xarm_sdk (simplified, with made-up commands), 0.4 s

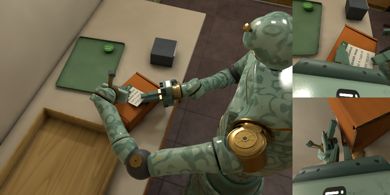R 473 53 103, 85 51 -16, -23 7 -97, 14. L 573 39 96, 2 -77 -64, -100 -1 -1, 0. Base. Camera 180 672 1071, 24 -53 -82, -91 -42 0
right.set_servo_cartesian([472.8, 52.7, 103.2, -99.6, 10.0, -60.8])
right.set_gripper_position(111)
left.set_servo_cartesian([573.4, 39.3, 96.0, -179.1, -50.2, -89.9])
left.set_gripper_position(0)
base.move(0.0, 0.0, 0.0)

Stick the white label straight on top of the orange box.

right.set_servo_cartesian([444.6, 60.2, 99.7, -99.6, 10.0, -60.8])
left.set_servo_cartesian([573.3, 39.3, 92.6, -179.4, -49.9, -89.7])
